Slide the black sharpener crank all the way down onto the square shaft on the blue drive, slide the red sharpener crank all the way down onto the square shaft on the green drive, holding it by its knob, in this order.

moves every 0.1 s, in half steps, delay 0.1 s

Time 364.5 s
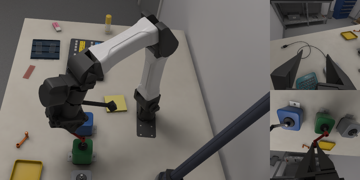C546 R479710398477597488549501413009 L484707285417549525537515592075

hold
R498502498500498500500
hold
hold
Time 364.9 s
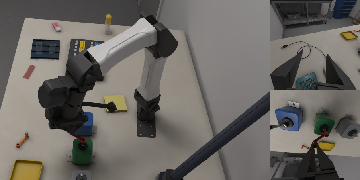C546 R479710398478597488550501413009 L484707285417549525537515592075

hold
R498502498
R498506498
R498508498
R498508498
R498508498
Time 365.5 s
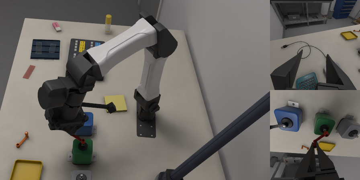C546 R479712398478597488550501413009 L484707285417549525537515592075

R500508500
R498512500
R498512498
R500514498
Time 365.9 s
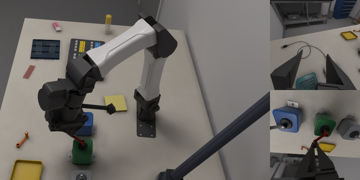C546 R479713398478597488550501413009 L484707285417549525537515592075

R498514498
hold
hold
hold
R498504498500500500523
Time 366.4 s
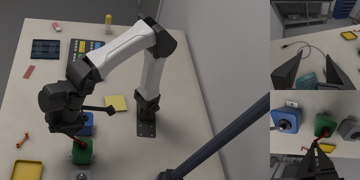C546 R479714398478597488550501413009 L484707285417549525537515592075

R500500498
R500488500
R502470500
R508448503
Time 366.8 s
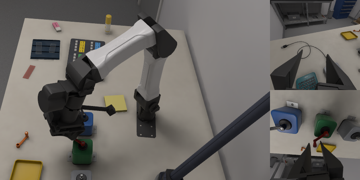C546 R479712398478597488550501413032 L484707285417549525537515592075

R515434508
R524428516
R531432521
R531446521
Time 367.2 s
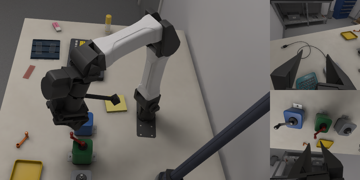C546 R484699401478597488550501413032 L484707285417549525537515592075

R528460518
R519476511
hold
hold
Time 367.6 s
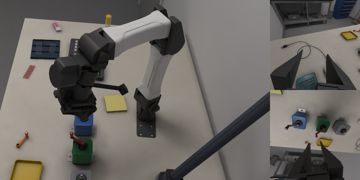C546 R486695403478597488550501414032 L484707285417549525537515592075

hold
hold
hold
hold
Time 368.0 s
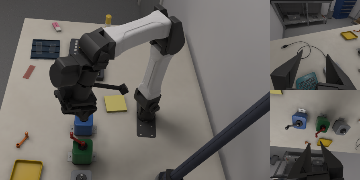C546 R486695403478597488550501414032 L484707285417549525537515592075

hold
hold
hold
hold
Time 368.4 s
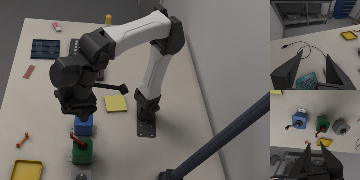C546 R486695403478597488550501414032 L484707285417549525537515592075

done
